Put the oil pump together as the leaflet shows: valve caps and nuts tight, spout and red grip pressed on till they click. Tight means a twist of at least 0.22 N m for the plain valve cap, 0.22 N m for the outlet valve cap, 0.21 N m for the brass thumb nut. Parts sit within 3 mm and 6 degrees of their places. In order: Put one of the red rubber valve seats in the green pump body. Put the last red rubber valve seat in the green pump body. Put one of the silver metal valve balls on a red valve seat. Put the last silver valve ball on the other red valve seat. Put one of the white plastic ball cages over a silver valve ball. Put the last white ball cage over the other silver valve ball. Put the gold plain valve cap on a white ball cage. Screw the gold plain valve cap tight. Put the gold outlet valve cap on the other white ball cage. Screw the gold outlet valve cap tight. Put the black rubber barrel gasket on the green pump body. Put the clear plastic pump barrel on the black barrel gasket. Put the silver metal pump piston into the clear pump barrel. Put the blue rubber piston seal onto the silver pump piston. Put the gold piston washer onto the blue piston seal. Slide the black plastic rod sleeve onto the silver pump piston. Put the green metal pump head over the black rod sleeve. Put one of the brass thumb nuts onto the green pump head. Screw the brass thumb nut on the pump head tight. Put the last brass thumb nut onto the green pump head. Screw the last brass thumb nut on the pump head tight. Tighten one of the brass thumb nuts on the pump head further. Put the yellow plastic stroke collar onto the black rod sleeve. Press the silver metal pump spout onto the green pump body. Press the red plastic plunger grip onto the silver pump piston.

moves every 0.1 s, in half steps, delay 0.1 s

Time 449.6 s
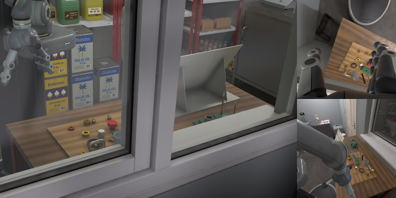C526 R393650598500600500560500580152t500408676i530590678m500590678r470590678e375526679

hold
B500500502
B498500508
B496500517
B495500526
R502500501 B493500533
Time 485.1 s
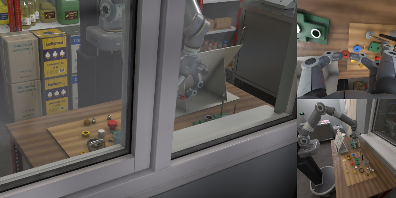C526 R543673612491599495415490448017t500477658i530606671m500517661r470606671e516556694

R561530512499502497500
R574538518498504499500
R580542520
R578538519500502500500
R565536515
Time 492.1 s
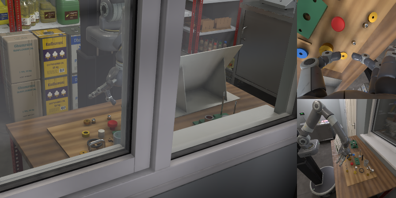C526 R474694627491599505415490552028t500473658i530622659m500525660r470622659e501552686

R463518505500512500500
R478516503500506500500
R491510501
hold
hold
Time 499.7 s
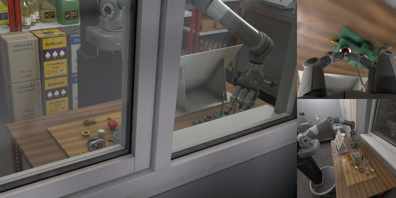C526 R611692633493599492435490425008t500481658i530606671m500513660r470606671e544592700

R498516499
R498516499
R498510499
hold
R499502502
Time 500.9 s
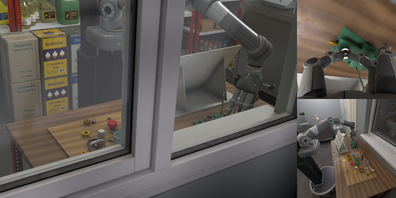C526 R610696633493599492435490425008t500481658i530606671m500513660r470606671e545593699

R500496500t500497500m500503500
R500480500t500493500i500505496m500509500r500505496
R497462501i500508494m500510500r500508494
R489452501500502500500t500495500i500514489r500514489
R481450500500506500500i500514489m500505500r500514489
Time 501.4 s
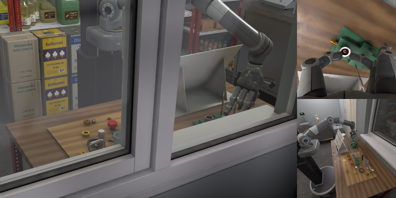C526 R610690633493599492434490425023t500475658i530607671m500521660r470607671e544588700

R472444497500510500500i500511491r500511491
R459440495502516501500i500507495r500507495
R447444495502520501500i500506495r500506495
R439454495500522500500
R437460494500524500500i500505496r500505496
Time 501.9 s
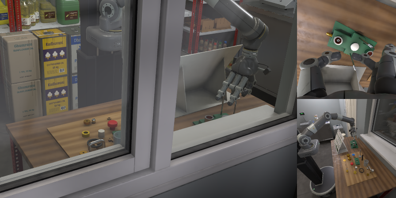C526 R599675632493600493425490435028t500473658i530616665m500525660r470616665e537572703

R436466496501524503500i500505496r500505496
R441474495501522503500i500505496r500505496
R447484495501520503500i500505496r500505496
R449494496499518502500i500505496r500505495
R447502493500518500500r500504496
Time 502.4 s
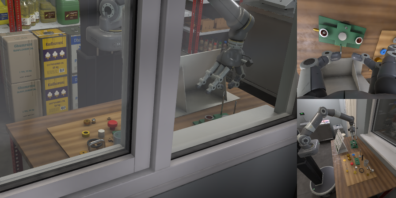C526 R583668631491600495413490452028t500473658i530621660m500525660r470621660e531562706

R449506496502518501500r500504496
R447508495502520501500e480482496
R439512493499522502500
R427514493499526502500
R414518493500532500500
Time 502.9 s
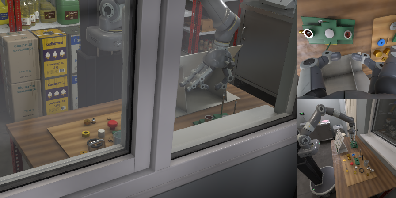C526 R567671629490599497405490471028t500473658i530625657m500525660r470621660e526557705

R402520491500536500500
R396522489500538500500
R398522490500538500500
R402520491500536500500
R406518492499534502500
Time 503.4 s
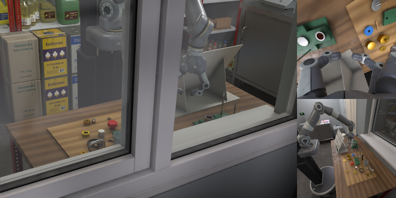C526 R540677626491600500401491505028t500473658i530625657m500525660r470621660e519552703

R408518493501534503500
R408520491502534501500
R404522490500534500500
R397522492500536500500
R396520491499538502500
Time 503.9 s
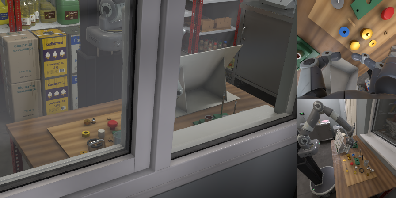C526 R517682624491600504406490534028t500473658i530625657m500525660r470621660e515552699

R398520490499538502500
R402520491500536500500
R406520492500534500500
R408520493500532500500
R410520494500532500500
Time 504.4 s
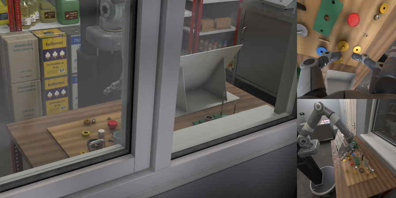C526 R487688621493600507426490567028t500473658i530625657m500525660r470621660e507555688

R408520491499534502500
R408518491499534502500
R418516492500530500500e463514465
R430516494500524500500
R442516496498520499500
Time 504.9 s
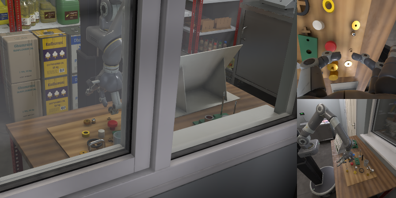C526 R463693618495599509450490586028t500473658i530625657m500525660r470621660e498559678

R453516497499518502500
R465518497499514502500
R478516497500508500500
R487510500
hold
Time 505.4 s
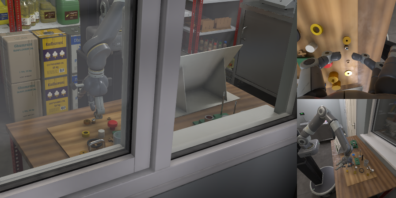C526 R453698618496599510461489592028t500473658i530625657m500525660r470621660e495563673

hold
hold
hold
R499512502
R499526504
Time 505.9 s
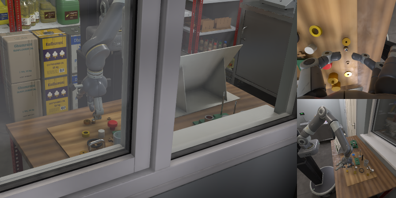C526 R453698617496599509461490592028t500473658i530625657m500525660r470621660e495564673

R499534504
R499532504
R499526502
R500518500
R500510500
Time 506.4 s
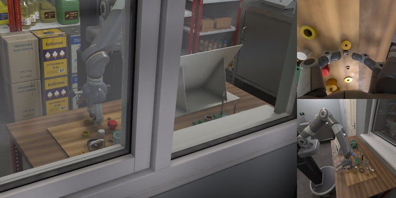C526 R452706618496599510461490592028t500473658i530625657m500525660r470621660e495568669

hold
hold
Rt500504500m500496500r500504497
Rt500505500m500495500
hold
Rt500504500m500495500
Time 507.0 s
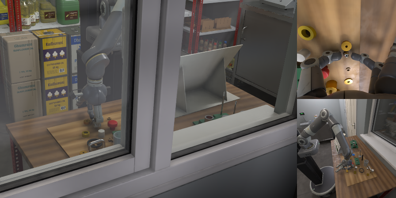C526 R452707618496599510461490591022t500476658i530625657m500521660r470624658e495568669

Rm500495500
Rt500503500m500495500
Rt500503500m500495500
Rt500504500m500500501
Rt500504500m500501500
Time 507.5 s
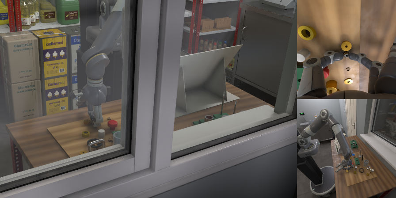C526 R452707618496599510461490591012t500480658i530625657m500515660r470625657e495568669

Rt500500499m500498499
Rt500500499i500496503m500494497r500496504
Ri500493506m500493497r500493506
Rt500502499i500493506r500493506
R500492500i500492506r500492506
